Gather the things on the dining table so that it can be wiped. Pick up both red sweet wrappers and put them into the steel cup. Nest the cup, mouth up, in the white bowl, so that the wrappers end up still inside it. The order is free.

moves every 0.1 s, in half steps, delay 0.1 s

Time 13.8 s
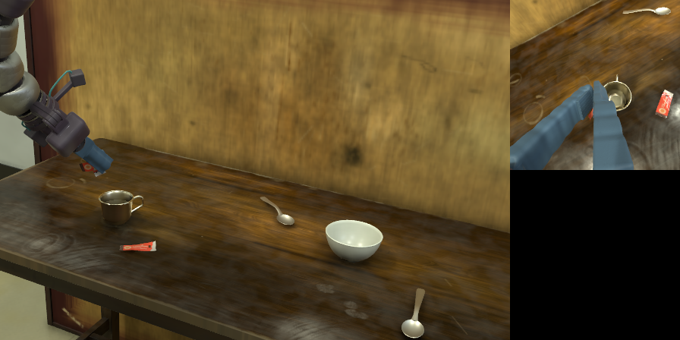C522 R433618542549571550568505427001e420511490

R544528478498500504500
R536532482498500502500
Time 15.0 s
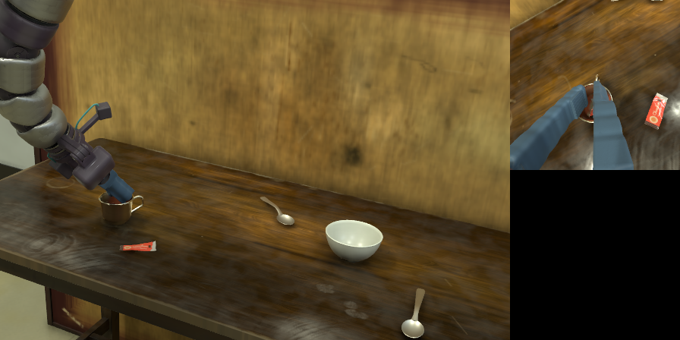C522 R443632537547573549568505427014e426520487

hold
R498496500
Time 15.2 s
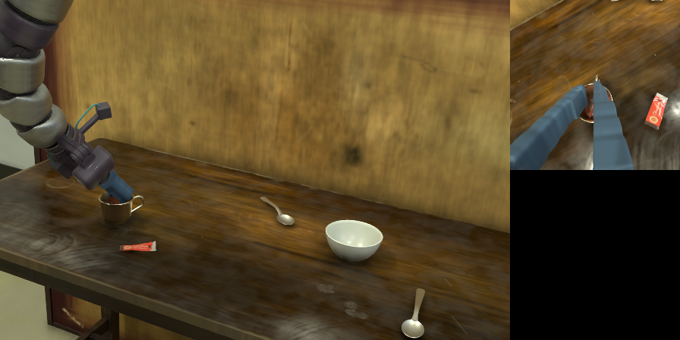C522 R443632537547573549568505427014e425520487

hold
hold
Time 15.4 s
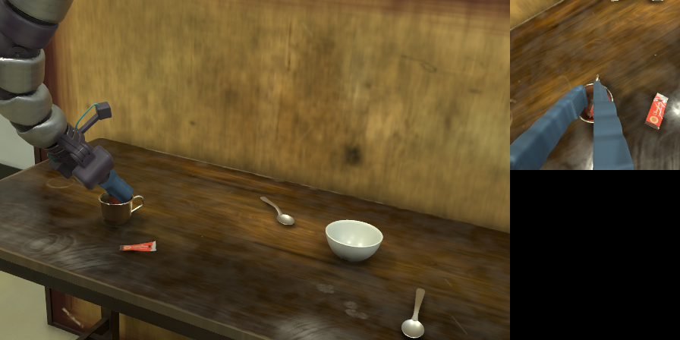C522 R443632537547573549568505427014e425520488

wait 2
R498482498500498500500
R498464498498496500504
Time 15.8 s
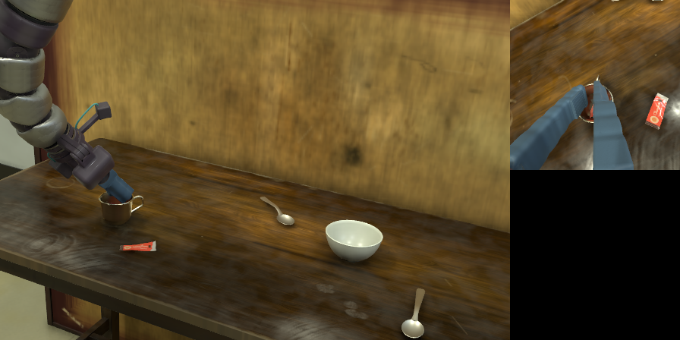C522 R443632537547573549568505427014e425520488

R504444492496494502500
R510432486494488504518e546438438
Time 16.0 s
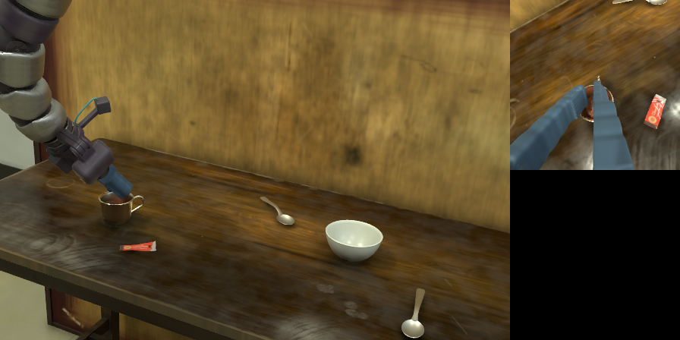C522 R443629537547573549569504428014e427517486

R520436476490474506500
R530452464486464506518
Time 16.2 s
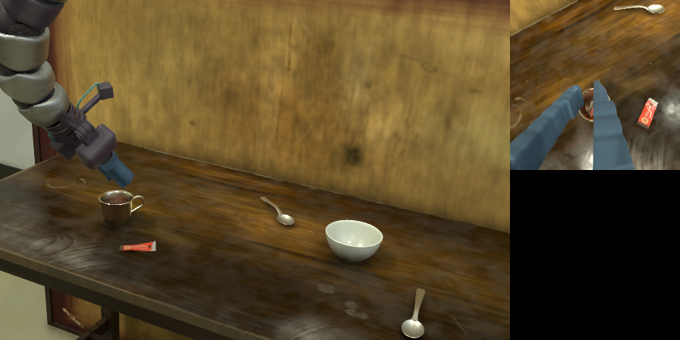C522 R444621536544575549572503430028e431510481

R536466454484458504500
R536480450486456504519
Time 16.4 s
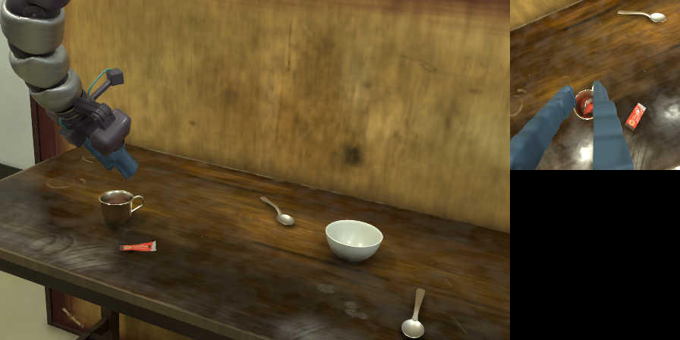C522 R447616533536579550580501440042e438502475

R538500452492456500500
R538520454498458494518
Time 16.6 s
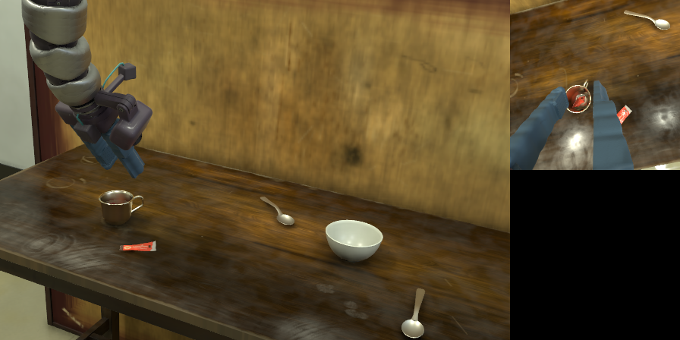C522 R451614528527582551589499454056e444496469

R530534462504464492500
R526538470508470492500e531560422
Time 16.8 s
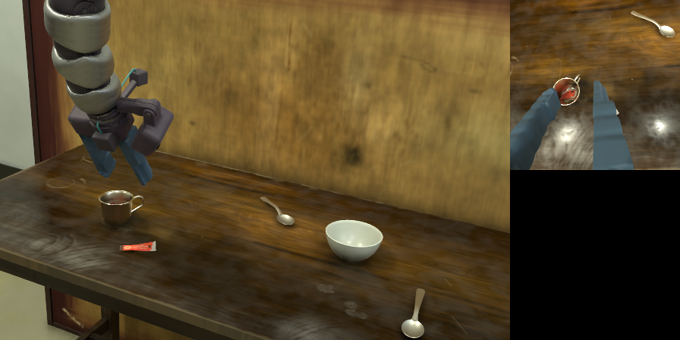C522 R455617523520581554595496470071e451499459

R528546468510474490511e528562446
R528552466514474488500e540564476
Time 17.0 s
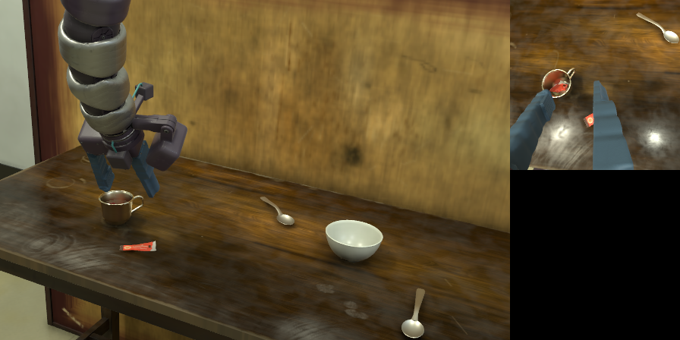C522 R459622519516579559598494482074e455506450

R524560468516472490506e546574490
R512546478514476492500
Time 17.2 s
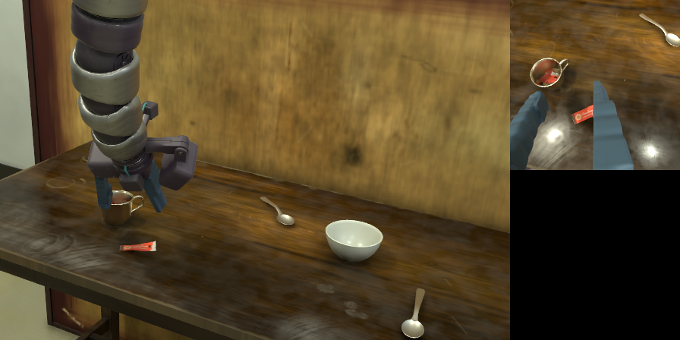C522 R462628515512575564599491492085e459513447

R508528486510484494500
R502512492506494496500
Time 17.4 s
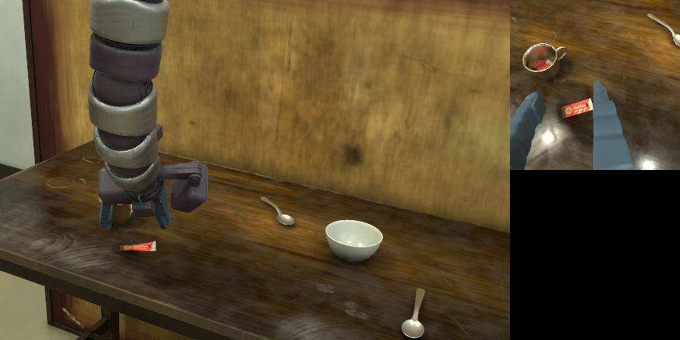C522 R464634513507571570599489501090e464520446

hold
hold
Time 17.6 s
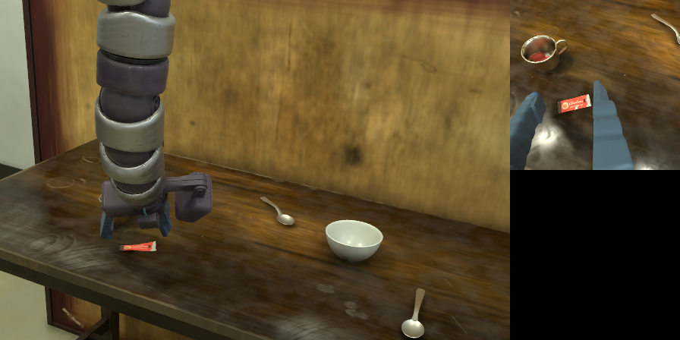C522 R465636512505570571599489505090e465523445

R498498502
R498498502500500500460
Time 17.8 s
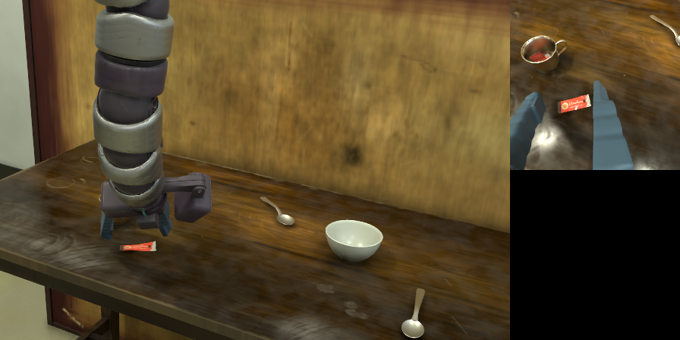C522 R465636512506569572599488504090e465523444

R496500500500500500460
R492502500500500500460
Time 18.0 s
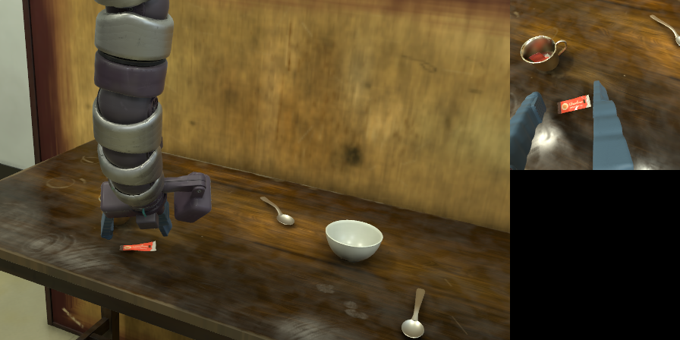C522 R465636512506569572599488504090e465524445

R490504502500500500467
R490506502
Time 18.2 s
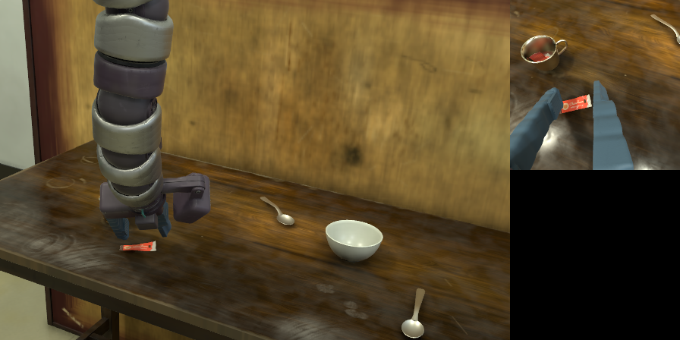C522 R464637512506569572599488504049e465524445

R490506500
R490504500
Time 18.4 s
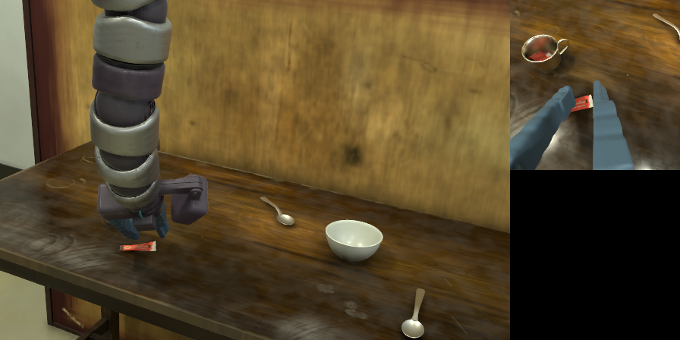C522 R463638513506569572599488504036e464525445

R488504500
R490504500
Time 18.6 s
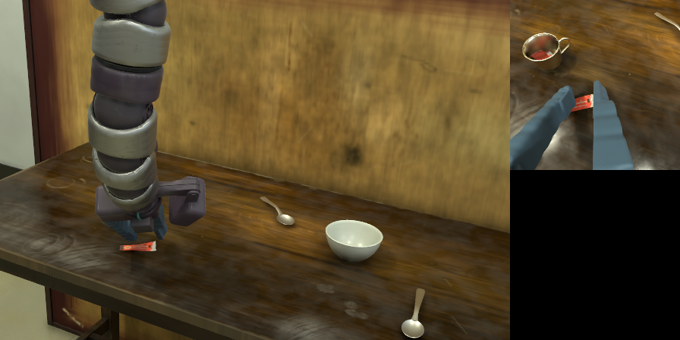C522 R462638513506569572599488504036e464526446

R490504500500498500500
R490504502
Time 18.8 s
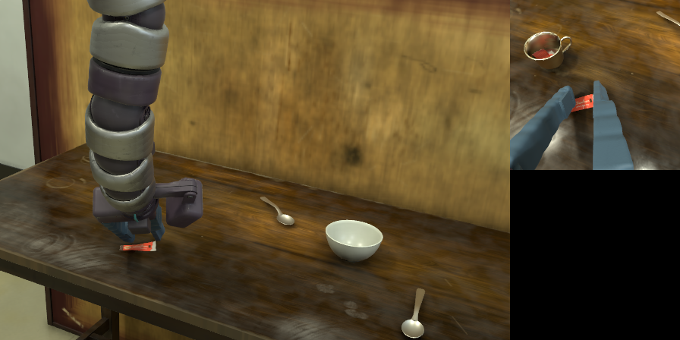C522 R461639513506569572599488504036e463527446

R492506502
R496506502
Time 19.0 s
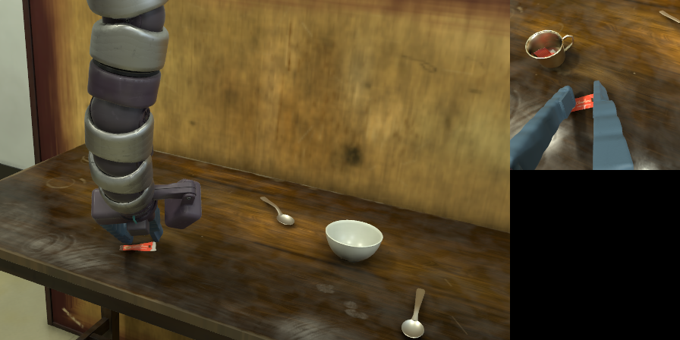C522 R460640513505569572599488505036e463528446

R498506502
R498506502
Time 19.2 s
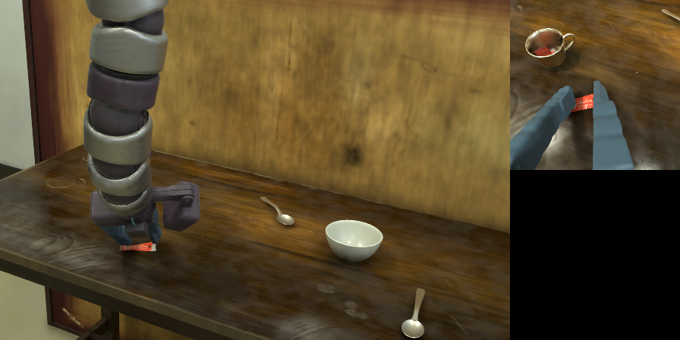C522 R460641513505569572599488505036e463529447

R498508502
R498508504
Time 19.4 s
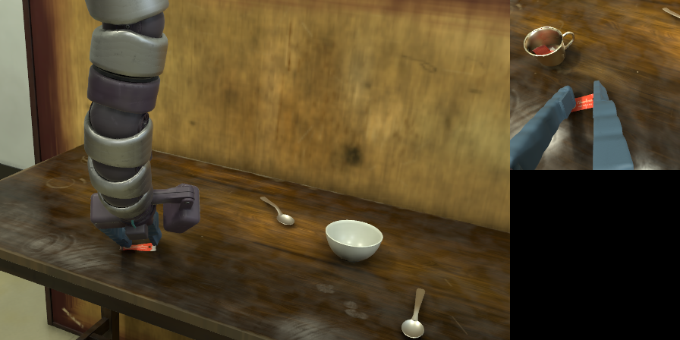C522 R460642514505569572599488505036e463530448

R500496500
hold
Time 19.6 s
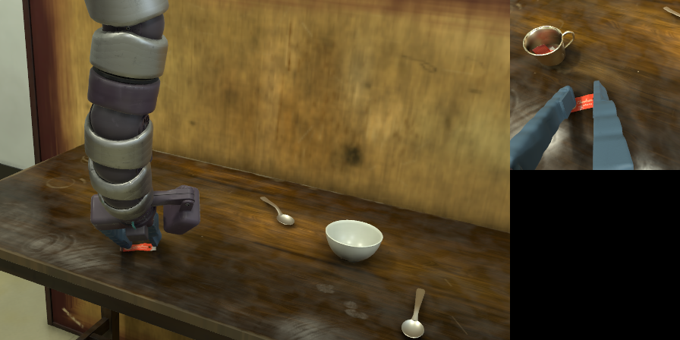C522 R460643514504569572599489505036e463530448

hold
hold
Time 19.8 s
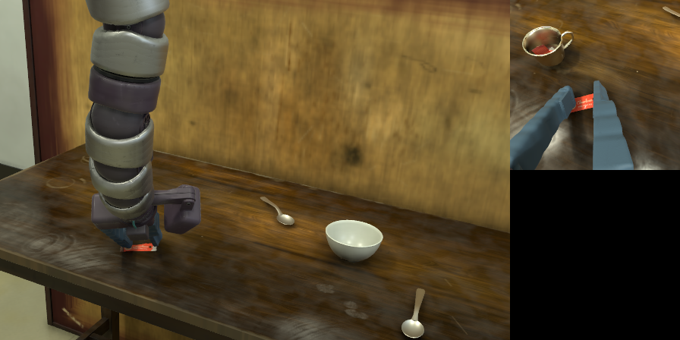C522 R460643514504570572599488505036e463530448

R498498500
hold
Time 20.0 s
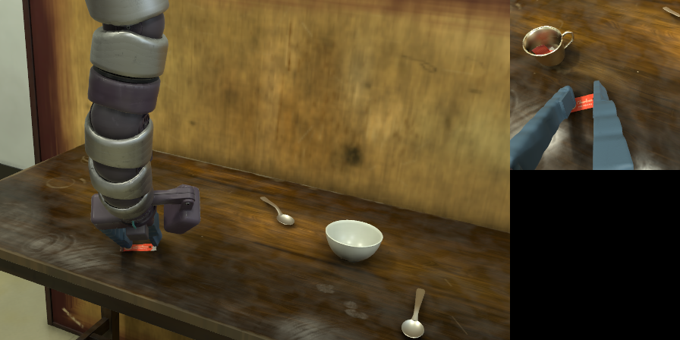C522 R460643514505570572599488505036e463530448

hold
R498502500
R498506500500500500492
R498506500500498498500
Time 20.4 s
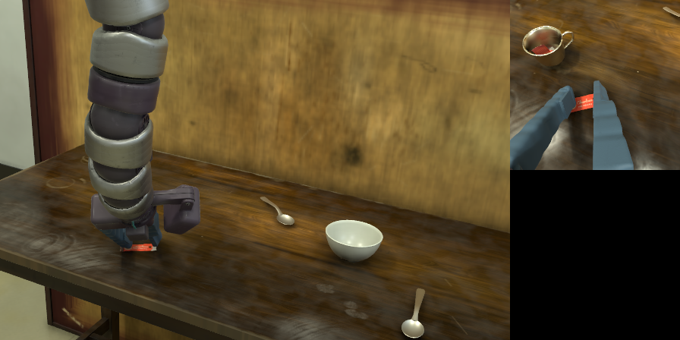C522 R460643514505569572599488505036e463530448

R498504500498496494486
R498504500498492490500
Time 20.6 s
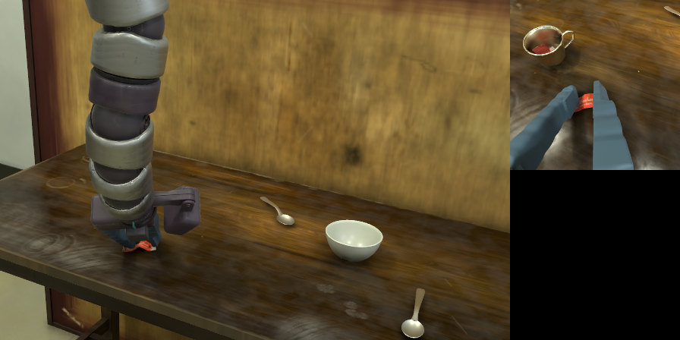C522 R459643514504569572599488506028e463530448

R496504500498488486492
R496504500498484484500
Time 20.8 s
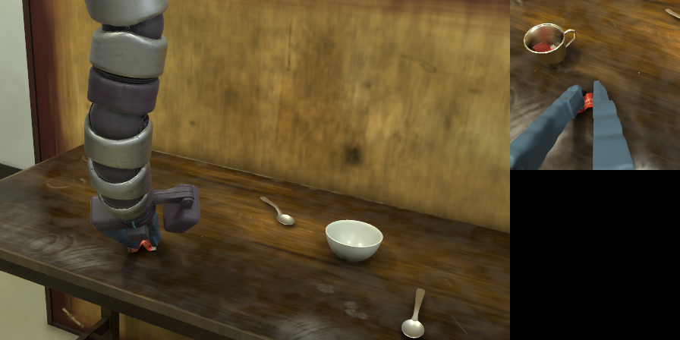C522 R459643514505570572598485509021e463530448

R496504500498482482495
R494506500498478476500
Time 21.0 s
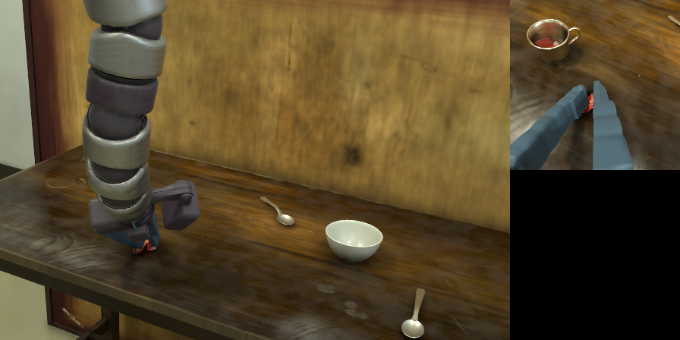C522 R459643514505570572597479514013e463530448

R494506500498474474495
R494506500496472474500
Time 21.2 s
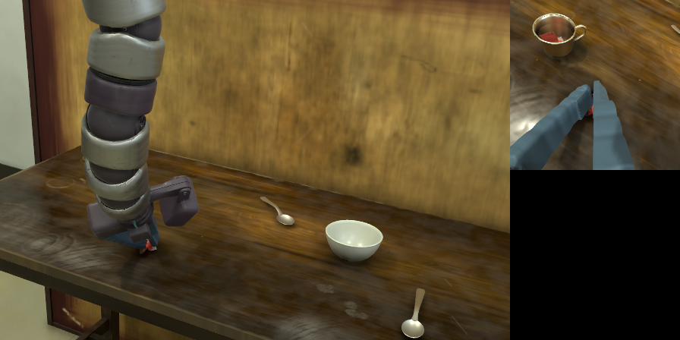C522 R459643514505570572594473520005e462531448

R494506500496474474500
R496506500498486484500
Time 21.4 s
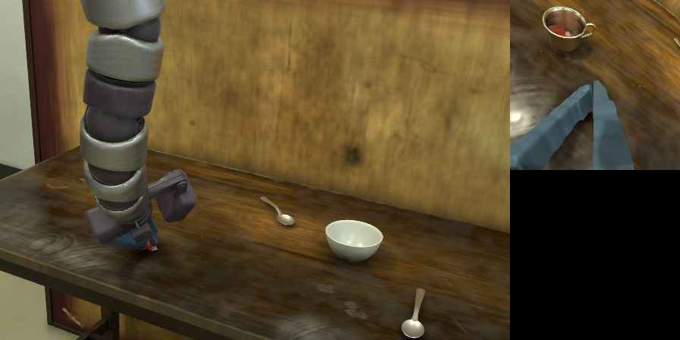C522 R458643513505570572587461532001e462531447

R498500500
R498476502500498500500
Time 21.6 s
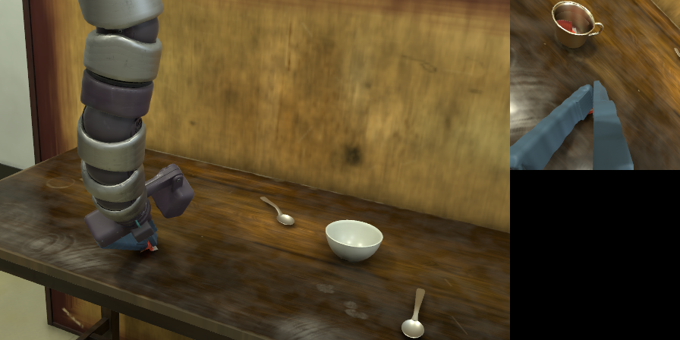C522 R458644513506570572582455537001e461531447

R498448502
R498454500
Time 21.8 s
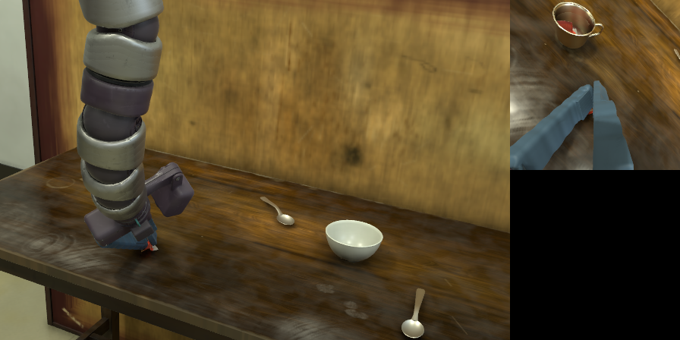C522 R458643513505570572582456537001e461530446

R498482498
hold
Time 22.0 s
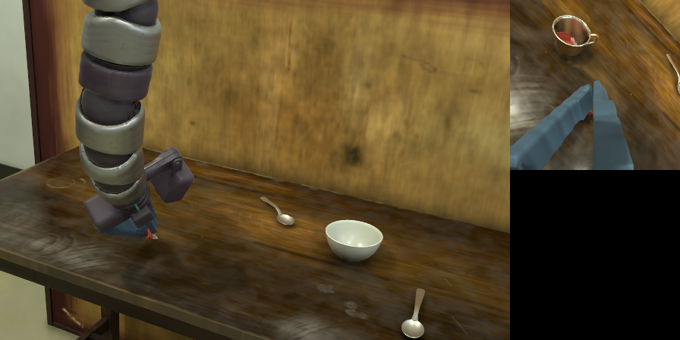C522 R458637513506570571581455537001e462525444

hold
hold
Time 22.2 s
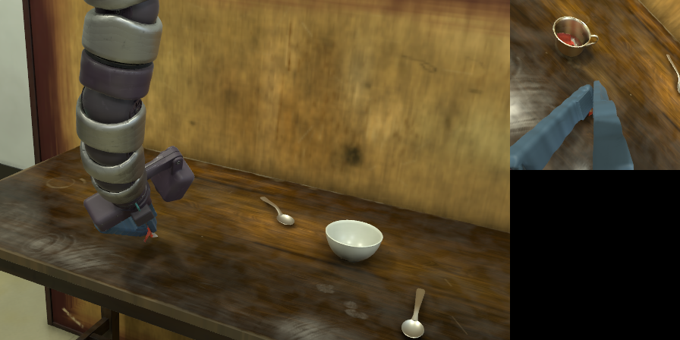C522 R458636513505570571581456537001e462524444

hold
R498480500500502502500
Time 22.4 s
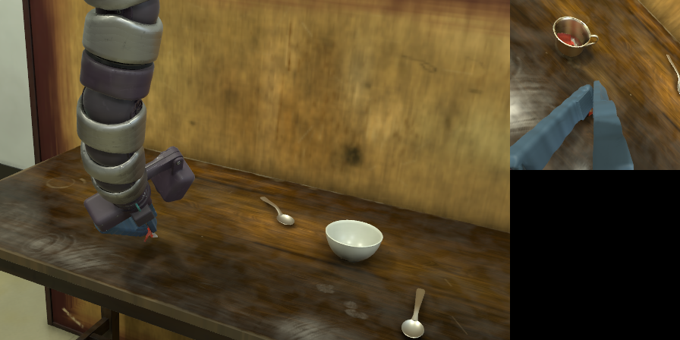C522 R458636513505570572581456537001e462524444

R496462502500504504500
R488450512502516512500e486464482
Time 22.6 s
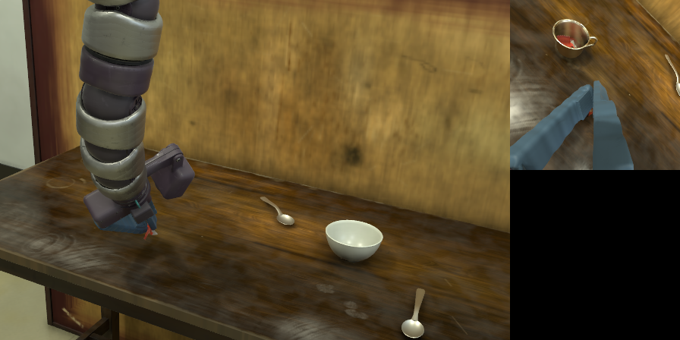C522 R458634513505570571582456536001e462523444

R480446520502530524500
R476454524504536528500
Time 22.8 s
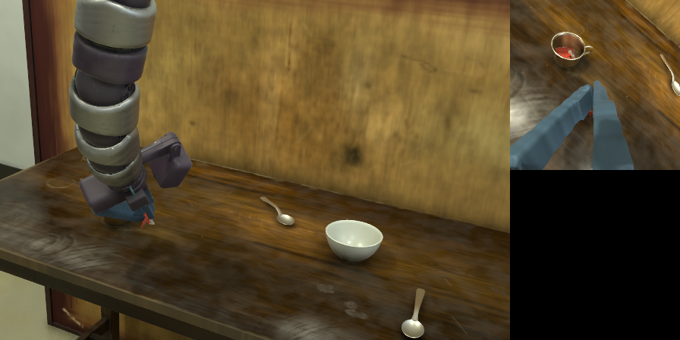C522 R457630514507570571586459532001e460519441

R474462528506538530500
R470474526506538532500
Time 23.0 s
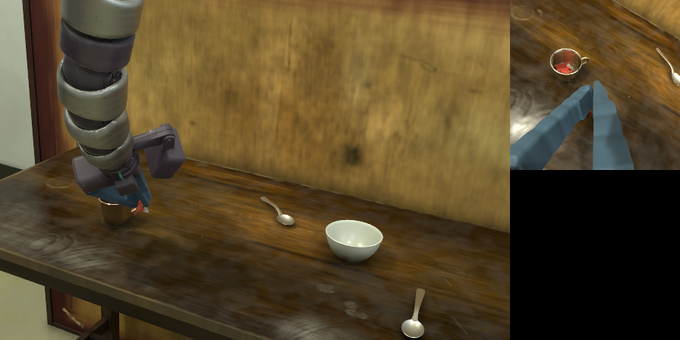C522 R454625517509570571593468519001e457515439

R472474526506538530500e484496514
R472476528508538530500e486494516
